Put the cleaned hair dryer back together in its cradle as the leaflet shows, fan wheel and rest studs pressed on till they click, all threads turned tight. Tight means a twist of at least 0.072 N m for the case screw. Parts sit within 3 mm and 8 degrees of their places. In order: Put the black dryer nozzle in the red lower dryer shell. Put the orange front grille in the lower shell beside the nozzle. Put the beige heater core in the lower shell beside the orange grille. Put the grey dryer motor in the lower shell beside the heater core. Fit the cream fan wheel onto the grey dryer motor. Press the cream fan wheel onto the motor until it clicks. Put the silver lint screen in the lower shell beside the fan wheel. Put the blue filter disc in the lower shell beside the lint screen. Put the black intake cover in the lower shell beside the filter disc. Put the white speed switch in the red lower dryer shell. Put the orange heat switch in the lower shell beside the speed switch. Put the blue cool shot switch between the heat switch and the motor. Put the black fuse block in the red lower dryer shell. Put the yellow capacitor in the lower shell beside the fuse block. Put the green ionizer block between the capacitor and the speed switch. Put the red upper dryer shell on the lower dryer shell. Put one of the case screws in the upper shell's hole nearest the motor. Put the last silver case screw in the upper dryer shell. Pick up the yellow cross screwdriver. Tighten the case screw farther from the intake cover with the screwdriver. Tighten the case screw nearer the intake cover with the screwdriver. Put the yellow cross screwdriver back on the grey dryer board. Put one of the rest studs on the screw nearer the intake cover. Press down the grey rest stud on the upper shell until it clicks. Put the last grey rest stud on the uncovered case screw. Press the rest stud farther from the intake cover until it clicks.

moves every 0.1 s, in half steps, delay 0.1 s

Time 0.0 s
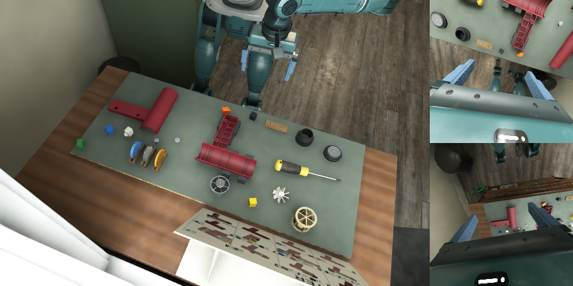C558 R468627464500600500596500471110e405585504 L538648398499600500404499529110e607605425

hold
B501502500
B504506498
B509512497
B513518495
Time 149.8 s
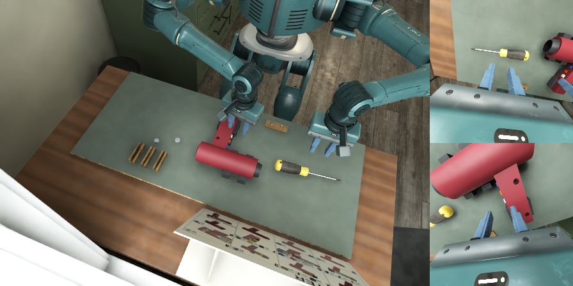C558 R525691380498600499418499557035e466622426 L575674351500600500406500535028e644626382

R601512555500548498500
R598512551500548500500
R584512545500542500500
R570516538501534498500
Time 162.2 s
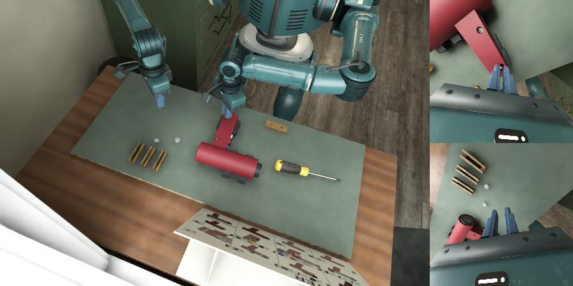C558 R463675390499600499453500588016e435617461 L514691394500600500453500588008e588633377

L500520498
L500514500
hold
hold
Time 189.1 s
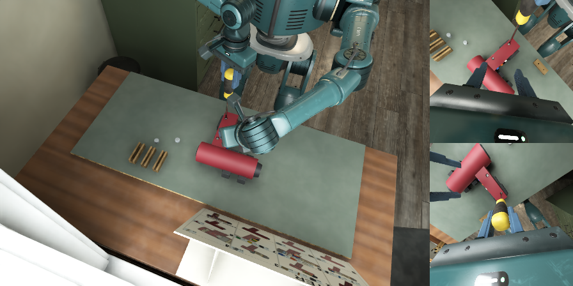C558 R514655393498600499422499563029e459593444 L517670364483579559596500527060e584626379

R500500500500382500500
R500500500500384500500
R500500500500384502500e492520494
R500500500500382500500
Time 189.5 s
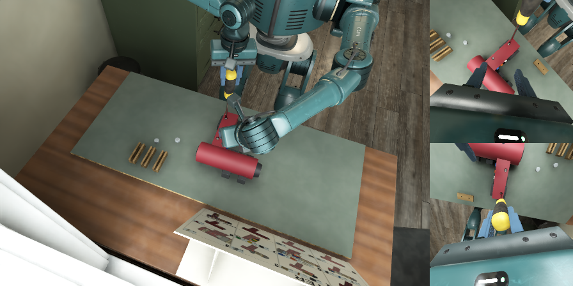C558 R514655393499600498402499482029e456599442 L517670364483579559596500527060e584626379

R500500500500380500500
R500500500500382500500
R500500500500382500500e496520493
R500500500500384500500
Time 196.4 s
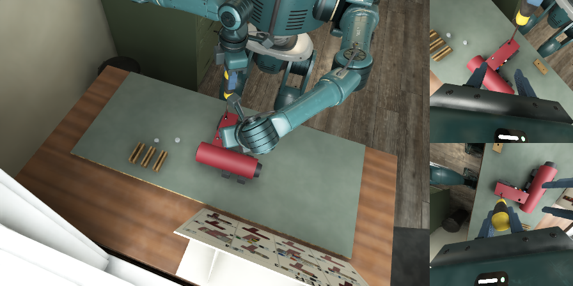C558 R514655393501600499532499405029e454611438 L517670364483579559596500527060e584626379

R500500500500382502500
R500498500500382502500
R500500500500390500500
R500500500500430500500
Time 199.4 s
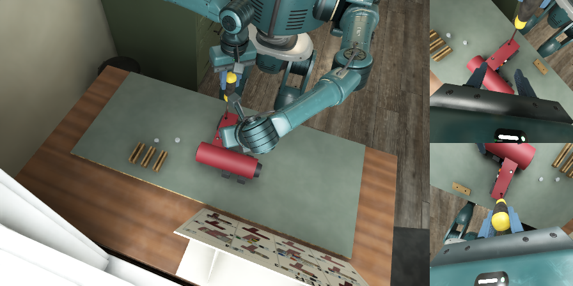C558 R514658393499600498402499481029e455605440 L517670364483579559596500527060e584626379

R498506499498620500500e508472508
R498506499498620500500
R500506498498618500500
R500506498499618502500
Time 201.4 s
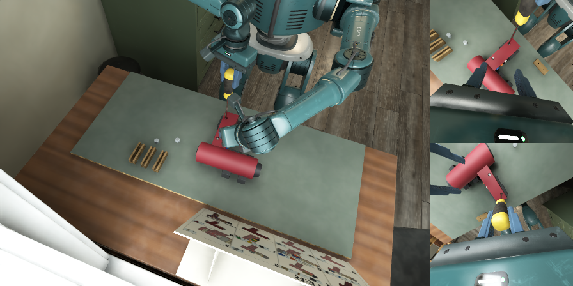C558 R514655393498600498416500555029e457599442 L517670364483579559596500527060e584626379

R500500500500382500500
R500500500502382500500
R498500500500384500500e496520493
R500500498500384500500
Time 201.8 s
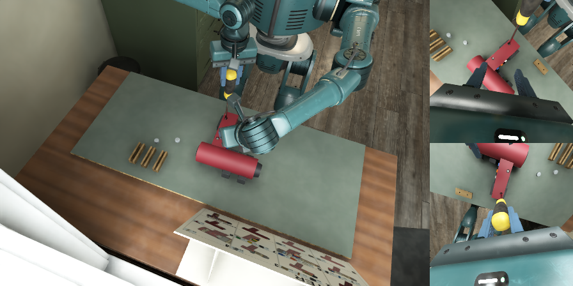C558 R514655393499600498404499472029e455604440 L517670364483579559596500527060e584626379

R500500500500382500500
R500500500500382500500
R500500500500380500500
R500500498500382500500e500514494
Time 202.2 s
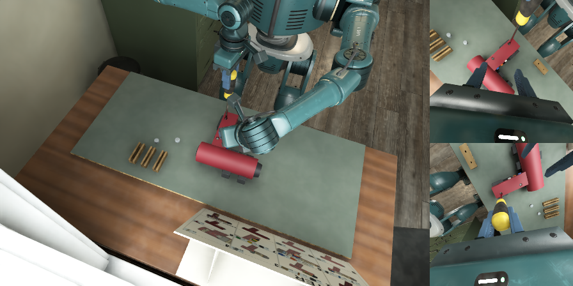C558 R514655393501600498458499409029e454609439 L517670364483579559596500527060e584626379

R500500500500382502500
R500500500500384502500
R500500500500382500500
R500500500500382500500
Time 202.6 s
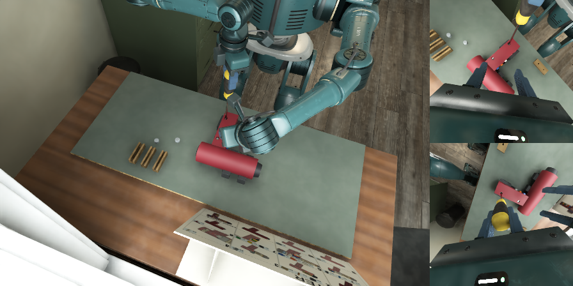C558 R514655393500600500542499409029e454612437 L517670364483579559596500527060e584626379

R502498500500382500500
R502500500502384501500e507500494
R500500500500390502500e504486501
R500500500500430500500
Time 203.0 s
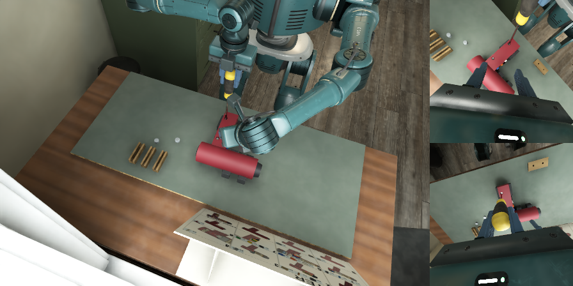C558 R514655393499600501596501472029e454616435 L517670364483579559596500527060e584626379

R500498500500472500500
hold
hold
hold
R500508500
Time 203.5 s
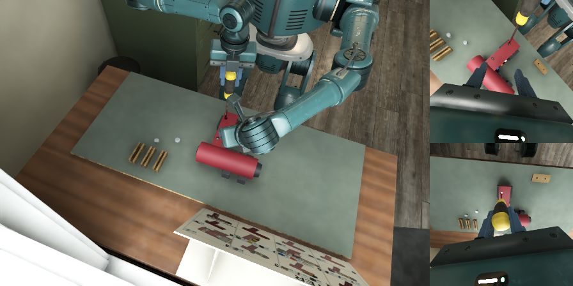C558 R514655393499600501600501493029e455615436 L517670364483579559596500527060e584626379

R500516500
R500520500
R500516500500502500500
R500510500500510500500
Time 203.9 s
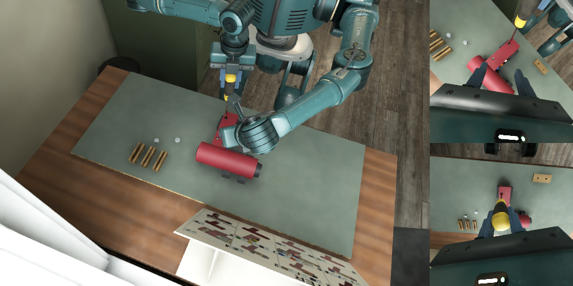C558 R515658393499600501600501493029e454616435 L517670364483579559596500527060e584626379

R498506500500526500500
R498506500500562500500
R498506500500596500500e498484507
R498506500500616500500
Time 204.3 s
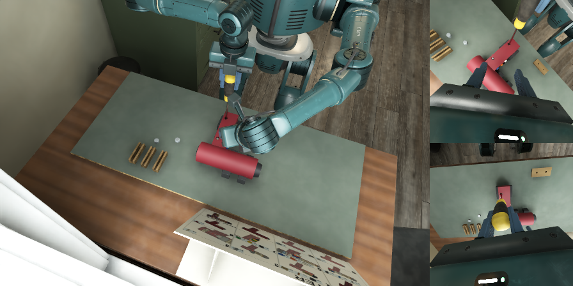C558 R514658393500600501596500471029e454616436 L517670364483579559596500527060e584626379

R498506500500620500500
R498506500500618500500
R498506500500618500500e500480508
R500506500500618500500
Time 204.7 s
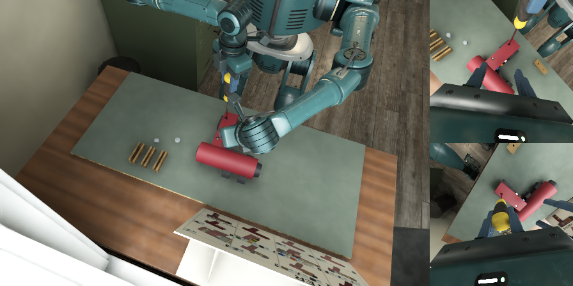C558 R514658393501600500542499409029e453612438 L517670364483579559596500527060e584626379

R500506500500620502500
R500506500500622502500
R498506500500620500500e502476510
R498506500498618500500
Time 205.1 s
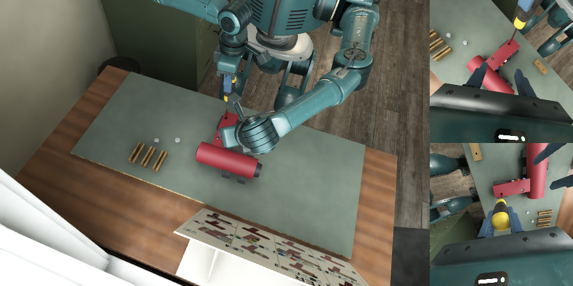C558 R514658393500600499459499409029e454608439 L517670364483579559596500527060e584626379

R500506500498618500500
R500506498500618502500
R500506498500620502500
R500506498498620500500e512470507
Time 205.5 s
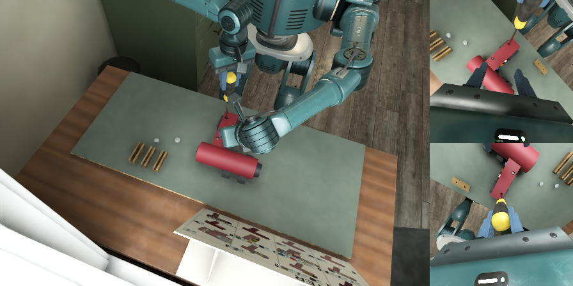C558 R514658393500600498404499471029e455603441 L517670364483579559596500527060e584626379

R500506500498618500500
R500506498499620502500
R500506498500620502500
R498506499500620500500
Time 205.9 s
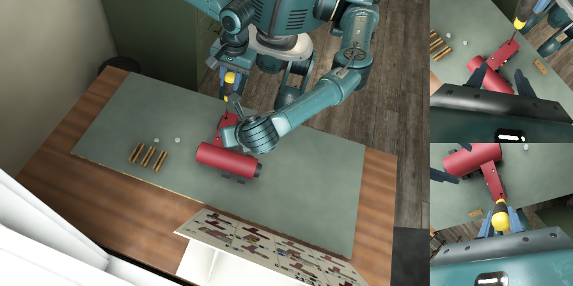C558 R514658393499600498416500554029e457597442 L517670364483579559596500527060e584626379

R498504499498618500500e519468510
R500504498499620502500
R500504498500612502500
R498496499500572502500
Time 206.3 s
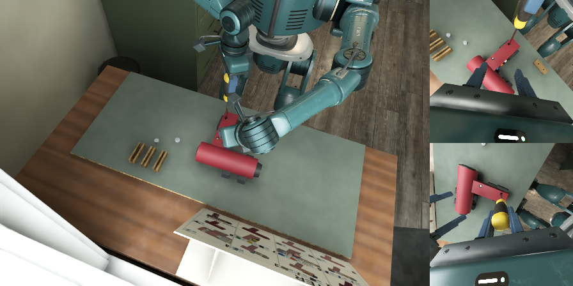C558 R514658393498600499486500599029e461591444 L517670364483579559596500527060e584626379

R498488499
R498480500499506502500
R502480501498500500500
R502488500500490500500
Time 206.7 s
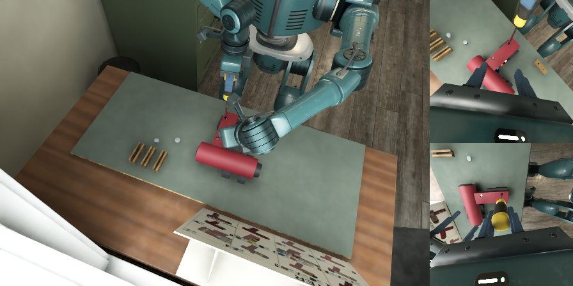C558 R514656393498600500518501598029e462588445 L517670364483579559596500527060e584626379

R500496498500474500500
R500500500500438500500
R500500502500404500500
R498500500500388502500
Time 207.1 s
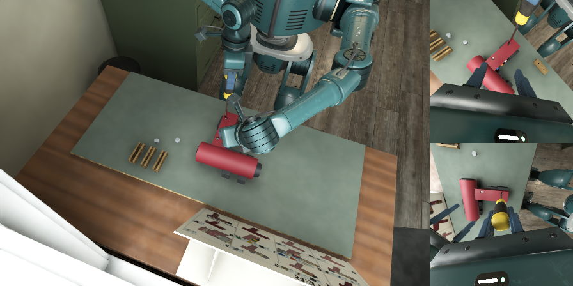C558 R514655393498600499495501600029e461589445 L517670364483579559596500527060e584626379

R500500500500382502500e487524491
R500500500500382500500
R500500502502384500500
R498500500502382500500
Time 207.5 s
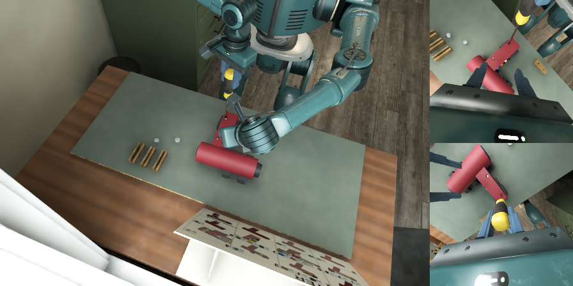C558 R514655393498600498423500564029e458595443 L517670364483579559596500527060e584626379

R500500500500382500500e490524492
R500500500500382500500
R500500500500380500500
R500502498500382500500
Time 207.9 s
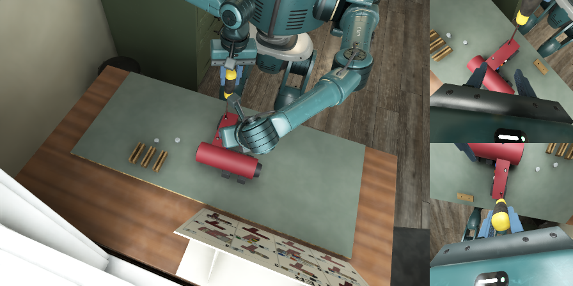C558 R514655393499600498402499482029e456601441 L517670364483579559596500527060e584626379

R500500500500384500500e495518495
R500500500500384500500
R500498500500382500500
R500500498500380500500
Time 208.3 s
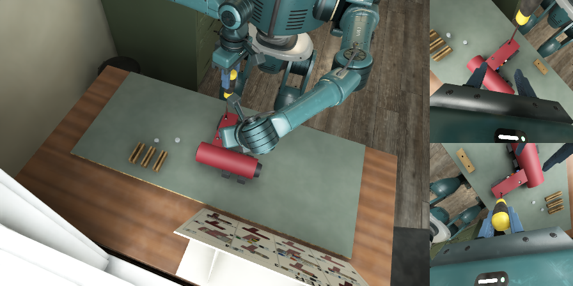C558 R514655393500600498448499414029e454606440 L517670364483579559596500527060e584626379

R500500498500384500500
R500500500500382502500
R500500500500382502500e502514493
R500500500500380500500
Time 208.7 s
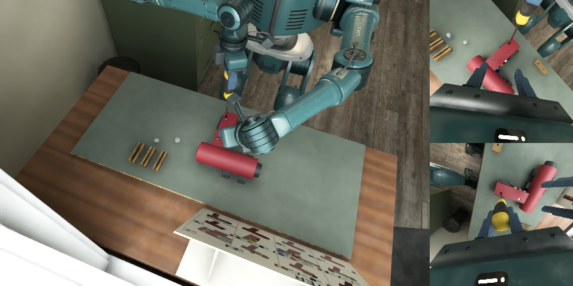C558 R514655393500600499531499405029e454611437 L517670364483579559596500527060e584626379

R502500500500382500500
R500500500500382502500
R500500500500390502500e504510493
R500500500502432500500
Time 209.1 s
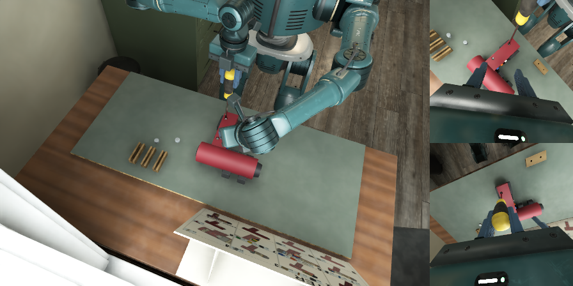C558 R514655393499600500593501463029e454615436 L517670364483579559596500527060e584626379

R500500500500474500500
hold
R502500500500500500500
hold
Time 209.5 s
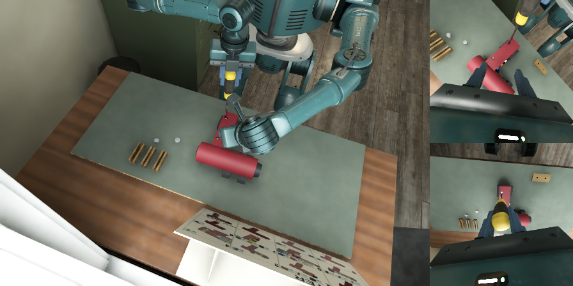C558 R514655393499600500600501493029e454616435 L517670364483579559596500527060e584626379

hold
hold
R500508502
R500516502
R500520500
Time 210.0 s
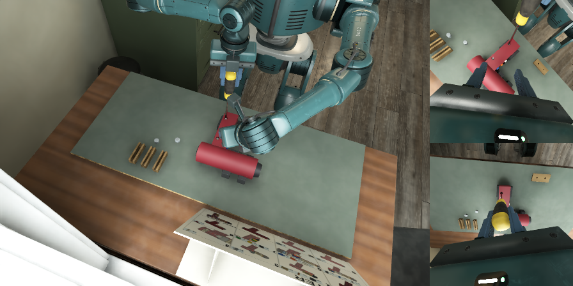C558 R515656393499600501600501493029e455616435 L517670364483579559596500527060e584626379

R500518500
R500510500500510500500
R500506500500526500500
R498506500500560500500
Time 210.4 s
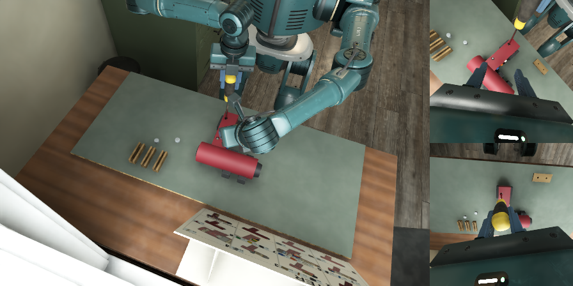C558 R515659393499600500599501490029e454617435 L517670364483579559596500527060e584626379

R498506500500596500500
R498506500500616500500
R498506500500618500500e496482509
R498506500500618500500
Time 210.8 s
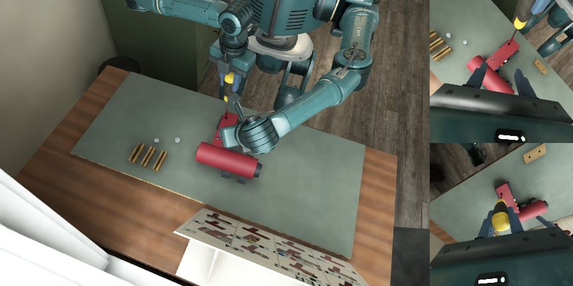C558 R514659393500600500576500435029e454616436 L517670364483579559596500527060e584626379

R498506500500620500500
R500506500500618500500
R500506500500620500500
R500506500500620500500e500478508
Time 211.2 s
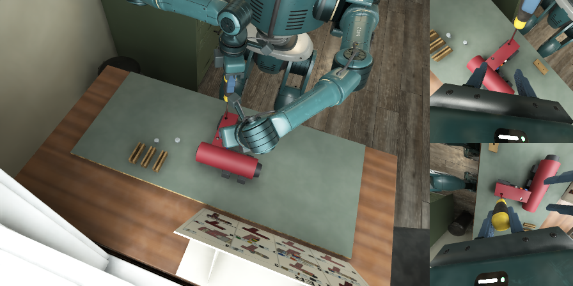C558 R514659393500600499501499400029e453612438 L517670364483579559596500527060e584626379

R498506500500620500500
R500506500498620500500
R500506498498620500500
R500506498498618500500e508474506
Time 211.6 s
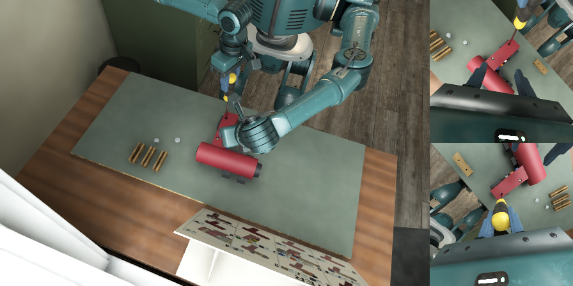C558 R514659393500600498425499434029e454607439 L517670364483579559596500527060e584626379

R500506498498620500500
R500506498498620500500
R498506499498620500500
R498506499498622500500
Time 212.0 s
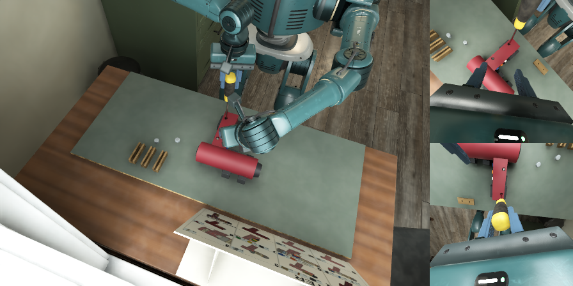C558 R514659393499600498401499513029e455603440 L517670364483579559596500527060e584626379

R498506499499618502500e514470507
R500506498500620502500
R498506499500620502500
R498504499500620502500
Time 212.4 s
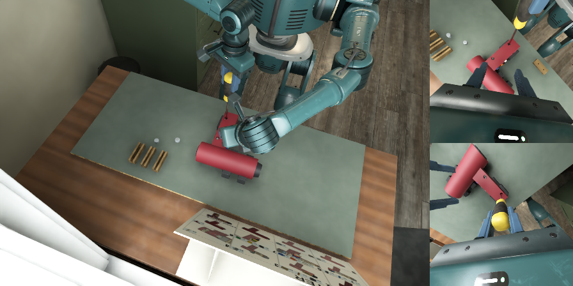C558 R514659393499600499446500584029e457597442 L517670364483579559596500527060e584626379

R498504499500610502500
R498496499500572502500
R498488500499528502500
R498480500
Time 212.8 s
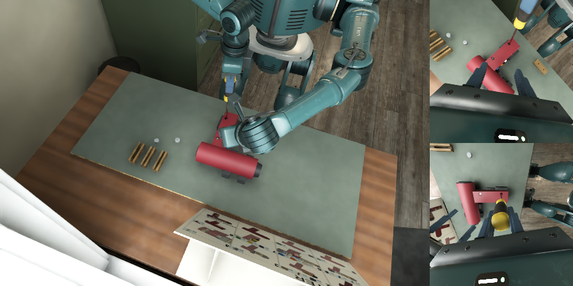C558 R514658393499600500515500599029e460593443 L517670364483579559596500527060e584626379

R500478500500500502500
R500486500500490500500
R500496500500474500500
R500500500500440500500
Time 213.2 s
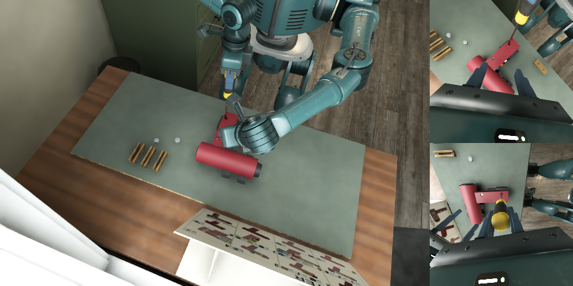C558 R514655393497600499517501599029e460591444 L517670364483579559596500527060e584626379

R502500500500404500500e492518494
R500502500500388500500
R500500500500382502500
R500500502500382502500
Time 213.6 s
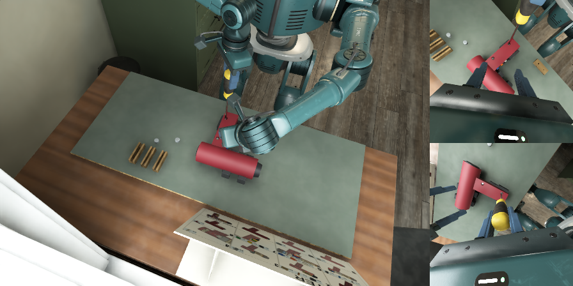C558 R514655393498600499466501594029e458595443 L517670364483579559596500527060e584626379

R500500502500382500500
R498500500500382500500
R498500499500384500500e492522494
R500500500500384500500
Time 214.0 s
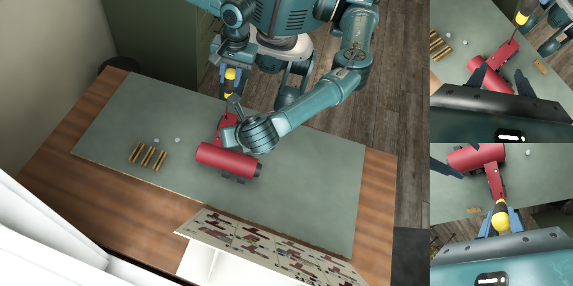C558 R514655393498600498403499525029e456601441 L517670364483579559596500527060e584626379

R500500500500384500500
R500500500500382500500
R500500500500382502500e496520493
R502500500500382502500
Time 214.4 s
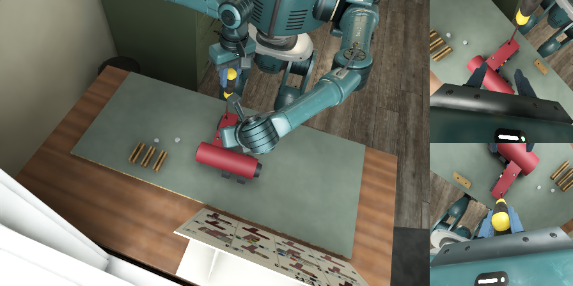C558 R514655393500600498418499443029e454607440 L517670364483579559596500527060e584626379

R502500500500382500500
R500500498502382500500
R498500499500384500500e500516494
R502500500500382500500
